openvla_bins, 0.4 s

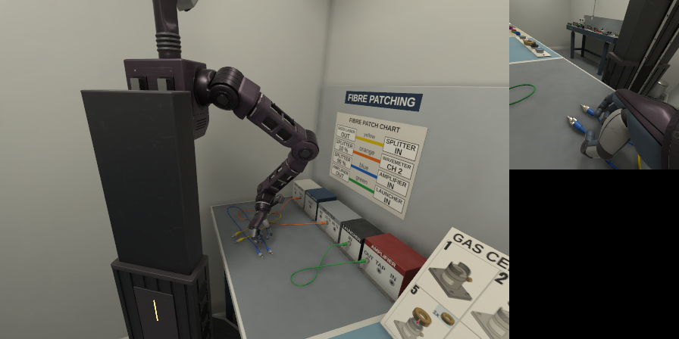R 37 271 874, 31 95 -4, -75 22 -62, 13, tips 14 21 90, 14 57 91, 5 36 62, -8 34 56, -18 33 50. Base. Camera 576, 1 -94 -34

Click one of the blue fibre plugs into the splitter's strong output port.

138 142 121 128 131 129 24 128 130 128 128 126 128 128 128 128 128 128 127 128 129 128 128 128 128
